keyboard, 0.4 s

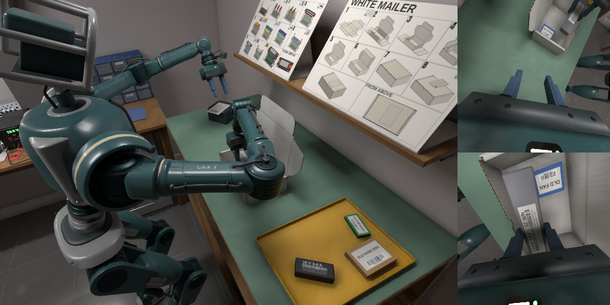R 14 587 717, 0 100 0, 95 0 33, 42. L -69 465 1043, 28 84 -45, -76 -9 -64, 45. Base. Camera 703, -5 61 79, 100 8 0

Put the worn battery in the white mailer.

R> a4 f60 w11 q3 x9
